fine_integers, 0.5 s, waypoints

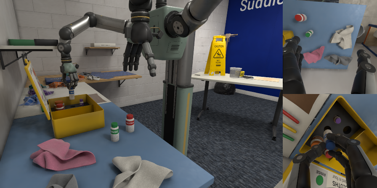R 571 -222 177, -4 4 -100, -73 68 6, 18, tips 0 -18 145, 23 2 145, 0 18 148, -23 1 145. L 399 369 342, 0 1 -100, -2 100 1, 126, tips 0 76 145, 23 -74 147, 0 -74 147, -23 -74 147. Base. Camera 670 853 412, -48 -83 -28, -87 49 1
57108,-22195,17699,12397,-28630,-889,1842,0,-1762,14458,2303,155,14488,0,1849,14775,-2303,128,14484,39936,36858,34213,325,-31381,-100,12610,0,7573,14486,2303,-7409,14653,0,-7409,14653,-2303,-7409,14653,0,0,0

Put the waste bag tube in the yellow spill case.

57201,-22405,16590,12399,-28664,-838,356,0,-1084,14223,2303,232,14494,0,549,14375,-2303,28,14484,39899,36898,34213,326,-31382,-90,12610,0,7573,14486,2303,-7409,14653,0,-7409,14653,-2303,-7409,14653,-5,-4,1
